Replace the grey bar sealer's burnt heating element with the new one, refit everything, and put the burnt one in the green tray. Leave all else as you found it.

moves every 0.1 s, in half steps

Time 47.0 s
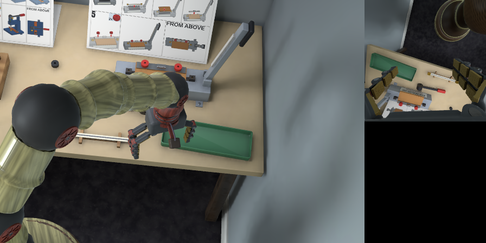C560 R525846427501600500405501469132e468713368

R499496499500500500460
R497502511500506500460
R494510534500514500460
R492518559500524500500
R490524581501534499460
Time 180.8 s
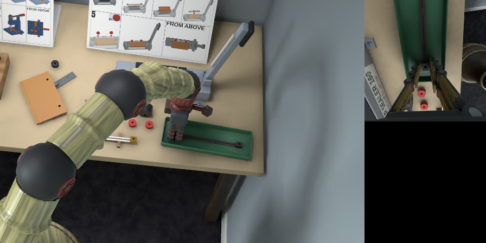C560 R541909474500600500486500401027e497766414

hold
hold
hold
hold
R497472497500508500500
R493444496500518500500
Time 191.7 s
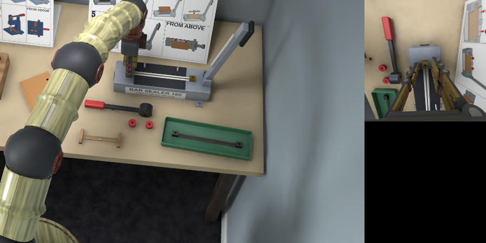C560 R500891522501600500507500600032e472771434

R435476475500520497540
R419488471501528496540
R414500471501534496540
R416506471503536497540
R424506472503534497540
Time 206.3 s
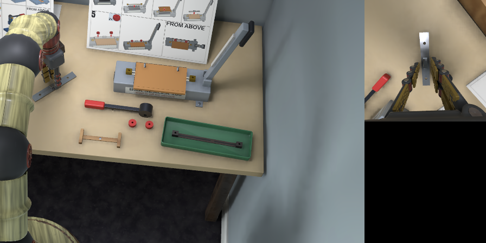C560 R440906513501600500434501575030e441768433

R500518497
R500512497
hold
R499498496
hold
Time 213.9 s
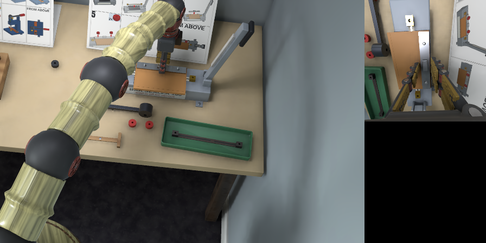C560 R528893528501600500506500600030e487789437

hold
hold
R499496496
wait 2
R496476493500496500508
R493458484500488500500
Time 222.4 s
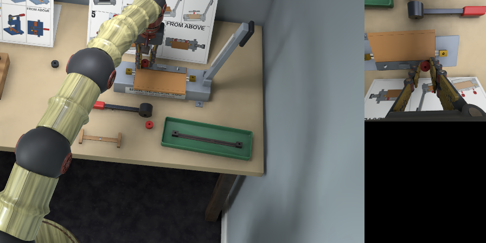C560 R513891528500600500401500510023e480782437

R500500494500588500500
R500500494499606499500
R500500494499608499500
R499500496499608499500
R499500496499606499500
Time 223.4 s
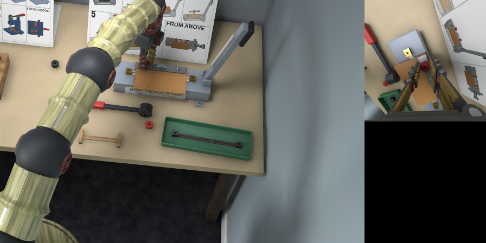C560 R513891529500600501550499587023e480781437

R499500496499608501500
R499500496499608501500
R497500497497608500500
R497500497499606501500
R497500497500600500500
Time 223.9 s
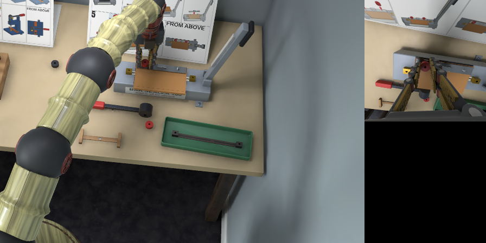C560 R513891529500600500600500505023e480781437

R497500497500564500500
hold
hold
hold
R497500497500500500510
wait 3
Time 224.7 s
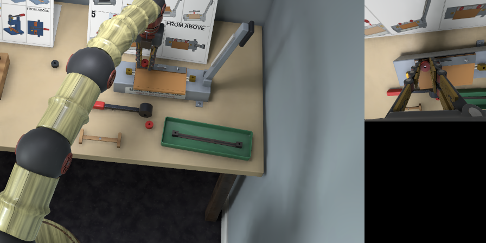C560 R513891529500600500599500487023e480781437

hold
hold
hold
hold
R499494496500476500500
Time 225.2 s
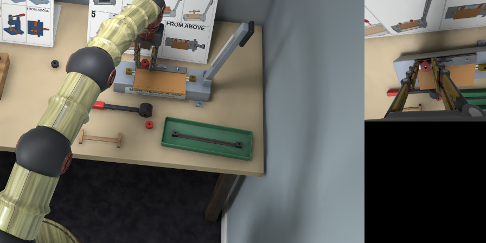C560 R513892529500600500599500487033e479781437

R499494496500432500500
R499496496501402501500
R499496496501392501500
R499496496500390500500
R499494496501390499500
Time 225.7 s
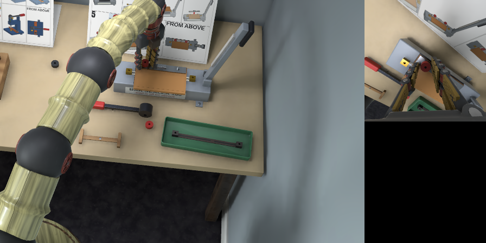C560 R513892528500600500575500566033e480781437

R499494496501390501500
R499494496501390501500
R501496496500390500500
R500496497501390499500
R499496496501390499500
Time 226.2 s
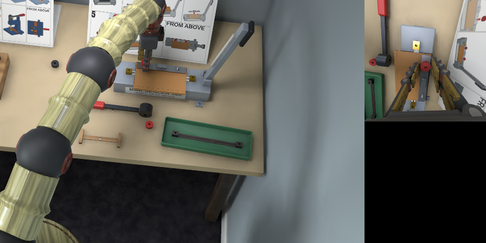C560 R513891528500600500481500598033e480780437

R499496496500390500500
R500496497500390500500
R500496497501390501500
R500494497501392501500
R500494497500392500500
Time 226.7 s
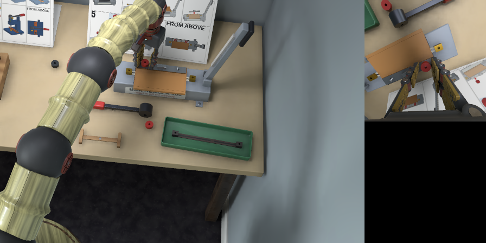C560 R513891528500600500406500533033e480780437

R499496499501390499500
R499496499501390499500
R497494497500390500500
R497496497500390500500
R499496499501390501500
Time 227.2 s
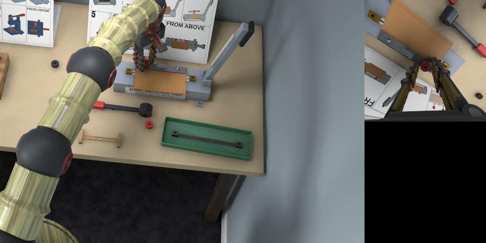C560 R513891529500600500418500443033e480781438

R500496497501390501500
R500494497503390500500
R497496497501392499500
R496494496501392499500
R496496496500390500500
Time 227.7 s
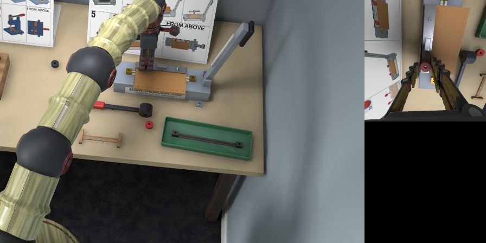C560 R513891529500600500517500401033e480781437

R497494497501390501500
R497496497501390501500
R500496497500416500500
R499496496500460500500
hold
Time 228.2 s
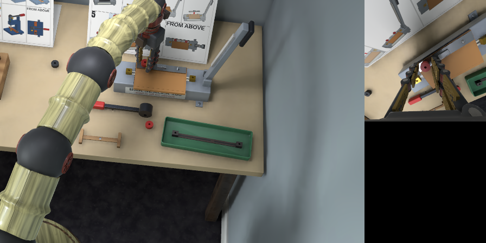C560 R513891529500600500583500444033e480781438

hold
R499496496501500499484
hold
R497494497500500500500
hold
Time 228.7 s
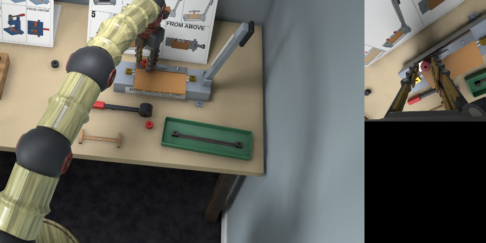C560 R513891529500600500583500444032e480780437

R500496497
hold
hold
hold
R499496496500500500492
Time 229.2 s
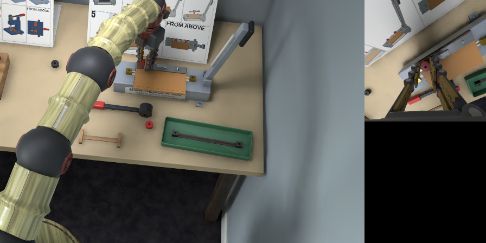C560 R513891529500600500583500444023e480781438

hold
R500496497500526500500
R500496497500570500500
R500496497500600500500
R500496497500608500500
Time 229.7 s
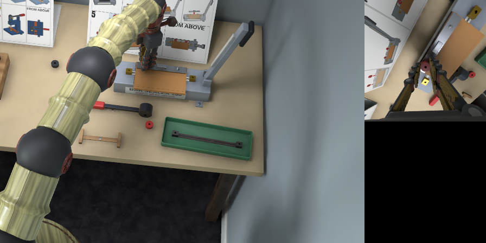C560 R513891529500600500541500409023e480781438

R500496497499608499500
R500496497499610499500
R500496497499610499500
R500496497499610499500
R499496496499610499500
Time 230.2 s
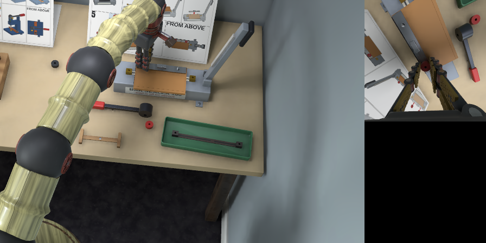C560 R513891529500600500451501413023e480780437

R499496496499610501500
R499496496499610501500
R499496496500610500500
R499496496500610500500
R499496496499610501500
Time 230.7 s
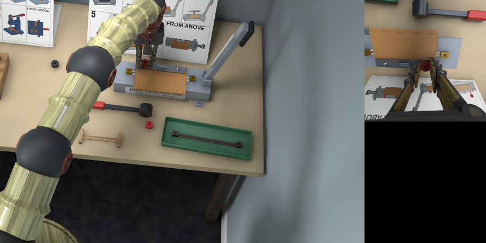C560 R513891528500600500400500498023e480780437

R499496496499610501500
R499496496500610500500
R499496496500610500500
R499496496500610500500
R499496496500610500500
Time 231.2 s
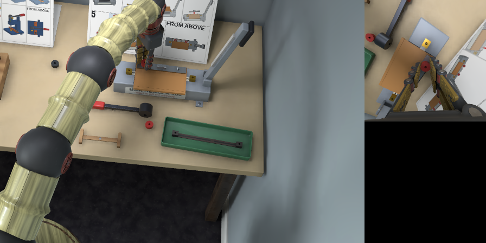C560 R513891528500600501457500590023e480780437

R497496497499608501500
R497496497499610501500
R497496497499610499500
R497496497499610499500
R497496497499610501500
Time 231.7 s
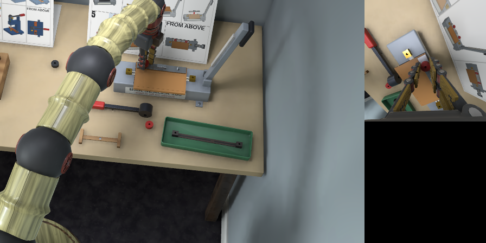C560 R513891528500600501547499588023e480780437

R497496497499610501500
R499496499497610500500
R499496499497610500500
R500496497500610500500
R500496497500584500500
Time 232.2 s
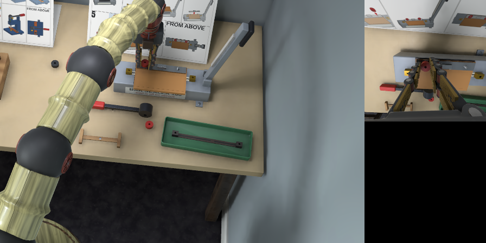C560 R513891529500600500600500496023e480780438

R500496497500540500500
hold
hold
R499496496500500500510
hold
hold
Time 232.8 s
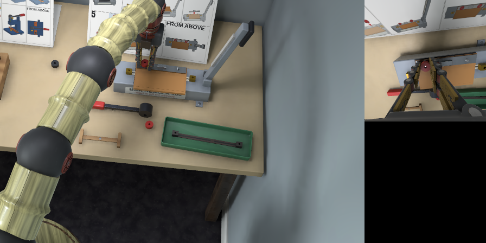C560 R513891529500600500599500486024e480780438

hold
hold
hold
R497496497500492500500
R497496497500454500500
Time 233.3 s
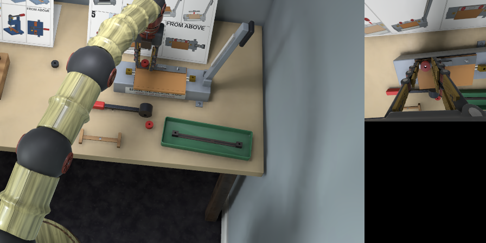C560 R513891529500600500599500489033e480780438

R499496496503412500500
R499496496503394500500
R499494496500392500500
R500494497500390500500
R500496497501390501500
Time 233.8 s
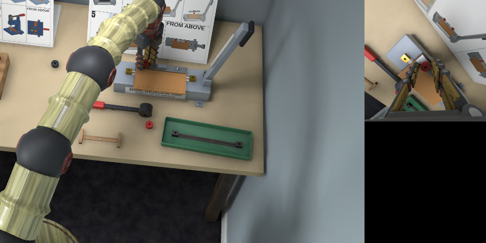C560 R513891528500600500560500580033e480780438

R499496496501390501500
R499494496501390499500
R499494496501390499500
R499496496500390500500
R500496497500390500500
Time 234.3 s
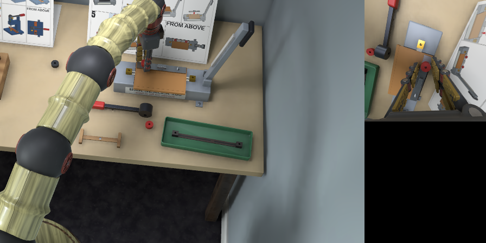C560 R513892528500600500461500592033e480780437

R500496497501392501500
R500494497501392501500
R500496497500390500500
R500496497501390499500
R500496497501390499500
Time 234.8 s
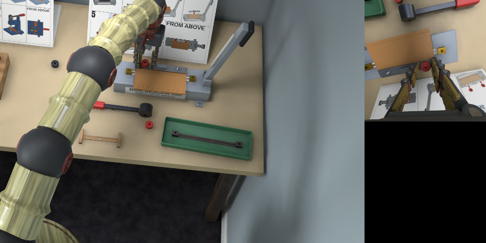C560 R513891528500600500403500523033e480780438

R500496497500390500500
R499496499500390500500
R497496497501390501500
R497496497501390501500
R499496496501390499500
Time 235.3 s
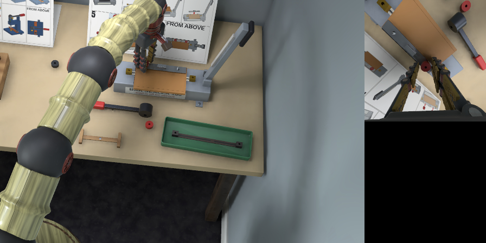C560 R514891529500600500439500421033e480780438

R497496497501390499500
R497496497500392500500
R499494499501392501500
R497496497501390501500
R497496497500390500500
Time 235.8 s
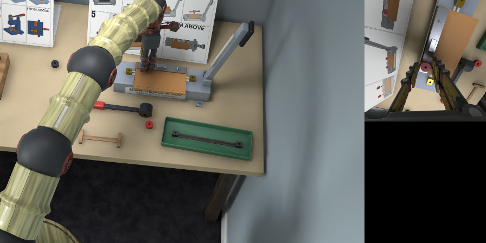C560 R513891529500600500537500407033e480781438

R497496497501390499500
R497496497503398500500
R497496494501436501500
R499496496500478500500
R500494497
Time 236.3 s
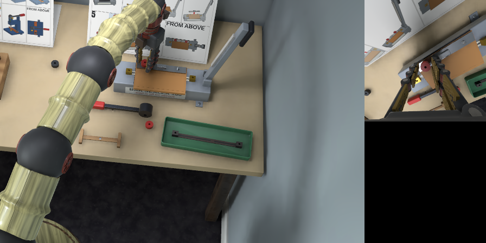C560 R513892529500600500583500445033e480780438

R500494497500500500484
R499496496
hold
hold
hold
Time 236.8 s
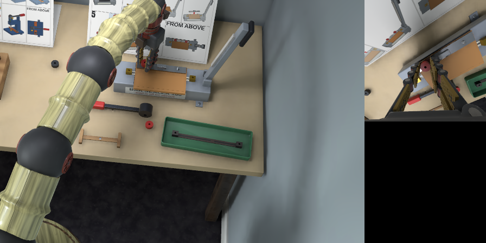C560 R513892529500600500583500445024e480780438

hold
hold
hold
R499494499500508500492
R499494499500548500500
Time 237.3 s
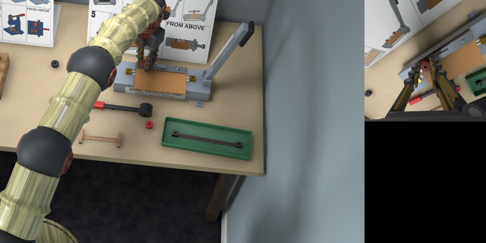C560 R513892529500600500579500439023e480781438

R499494499500588500500
R500494497500606500500
R500494497499610499500
R500494497499610499500
R500494497499610499500
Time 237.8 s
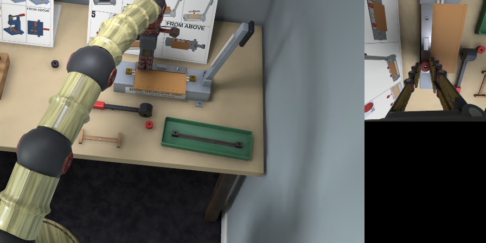C560 R513892529500600500502500400023e480780438

R500494497500610500500
R500494497500610500500
R500494497499610499500
R500494497499610499500
R500494494500610500500
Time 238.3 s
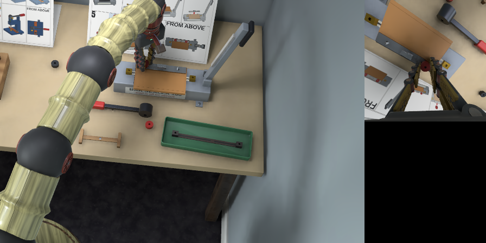C560 R513892529500600500414500448023e480780438

R500494494500610500500
R500494494500610500500
R500494494500610500500
R499494496500610500500
R499494496500610500500
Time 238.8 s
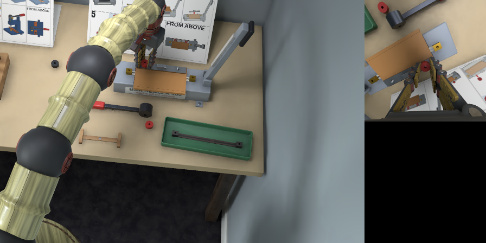C560 R513892528500600501418500557023e480780437

R499494496499610501500
R499494496497610500500
R499494496499610499500
R497494494499610499500
R499494496499610499500
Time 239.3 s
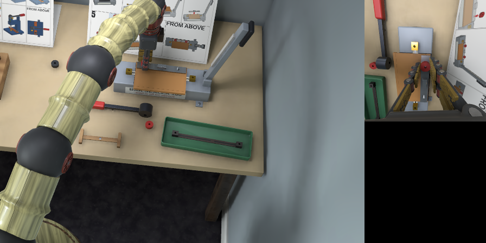C560 R513892528500600501508499600023e480779437

R499494496497608500500
R497494497497608500500
R497494497497610500500
R497494497499610501500
R497494497500610500500
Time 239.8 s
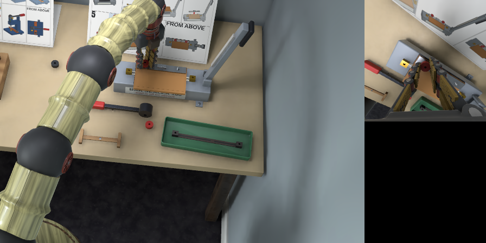C560 R513892528500600500590500545023e480780438

R497494497500610500500
R499494499499602501500
R499494499499564501500
R499494499500524500500
hold
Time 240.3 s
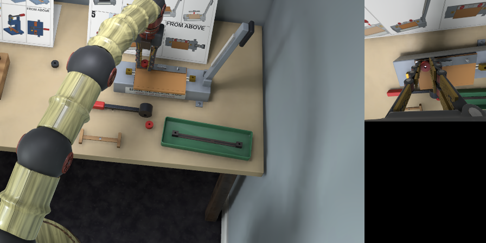C560 R513892529500600500599500486023e480780438

hold
R497494497500498500510
hold
hold
hold
hold
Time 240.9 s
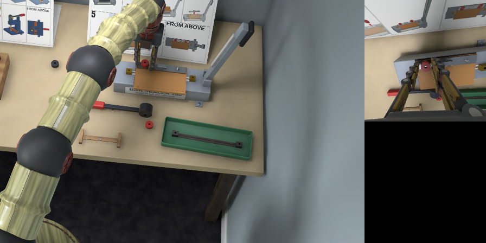C560 R513891529500600500599500486033e480780438

hold
R501498496500494500500
R500496497500454500500
R499496496501412501500
R497494494503394500500
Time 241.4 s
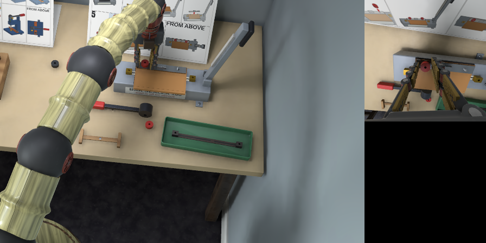C560 R513892529500600500598500520033e480780438

R497494494501390499500
R499496496500390500500
R499498496500390500500
R501496496501390501500
R499494496501390501500
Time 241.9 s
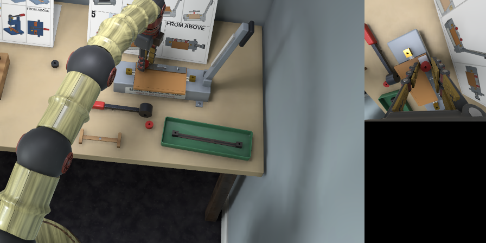C560 R513892528500600500532500595033e480780438

R499496496500390500500
R499496496501390499500
R500496497500390500500
R500494497500390500500
R500496497501390501500
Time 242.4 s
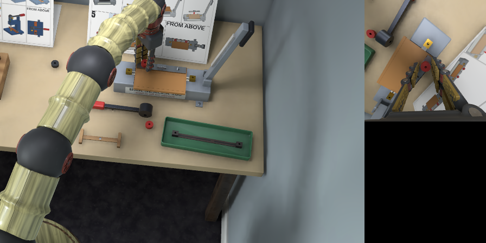C560 R513892528500600500442500582033e480780438

R500496497501392501500
R500496497501392499500
R499496499501390499500
R497496497500390500500
R500496497500390500500
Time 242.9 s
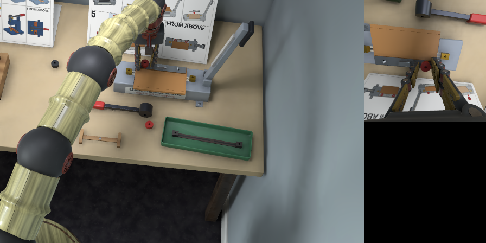C560 R513892528500600500400500492033e480780438

R500496497501390501500
R499494499501390501500
R497494497501390499500
R497494497501390499500
R497496497501390501500
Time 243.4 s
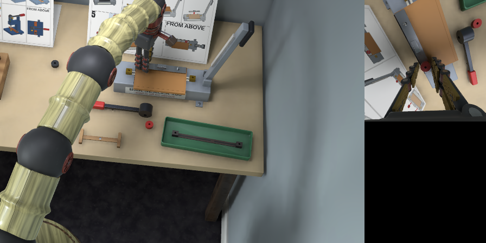C560 R513892529500600500467500406033e480780438

R499496499501390501500
R499496499501390499500
R497494497501390499500
R496496496500390500500
R499496496501398501500
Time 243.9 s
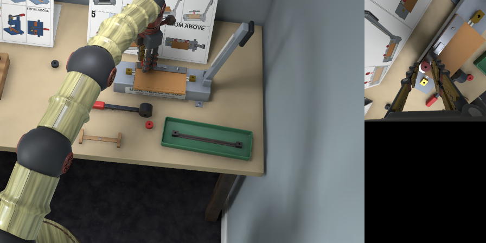C560 R513892529500600500565500424033e480780438

R499496496501438501500
R499494496500478500500
hold
R497496497500500500485
hold
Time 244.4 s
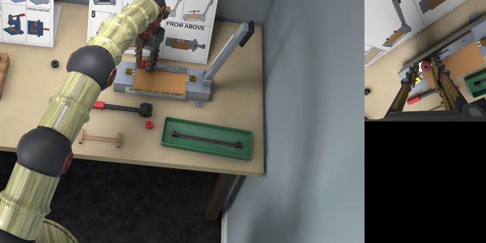C560 R513892529500600500584500445033e480780438

R500496497
hold
Re499524501
hold
hold
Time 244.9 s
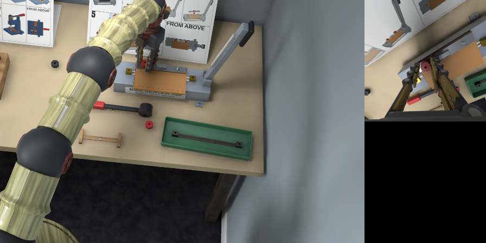C560 R513892529500600500584500445025e480781438

hold
hold
hold
R499496496500500500492
hold
R499496496500508500500
